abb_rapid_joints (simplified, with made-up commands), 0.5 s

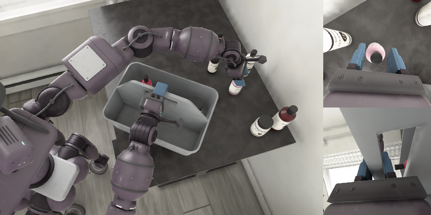R joints 114 7 -58 83 -120 18 101, 567 412 282, -3 100 0, 0 0 -100, 25. L joints 102 91 -74 53 -71 54 -15, 835 671 118, 49 2 -87, 1 -100 -1, 52. Torso joints 80. Camera 732 36 1020, -17 38 -91, 93 37 -2
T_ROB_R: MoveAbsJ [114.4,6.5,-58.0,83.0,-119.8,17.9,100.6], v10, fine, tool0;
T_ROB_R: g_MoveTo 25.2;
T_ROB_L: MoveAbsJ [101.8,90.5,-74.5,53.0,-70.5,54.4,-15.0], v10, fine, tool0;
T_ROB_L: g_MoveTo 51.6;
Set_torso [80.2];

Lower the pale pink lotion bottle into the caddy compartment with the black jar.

T_ROB_R: MoveAbsJ [114.3,6.5,-57.9,83.1,-120.0,17.8,100.6], v10, fine, tool0;
T_ROB_R: g_MoveTo 0.0;
T_ROB_L: MoveAbsJ [102.1,90.8,-74.3,53.1,-70.6,54.9,-15.2], v10, fine, tool0;
T_ROB_L: g_MoveTo 21.6;
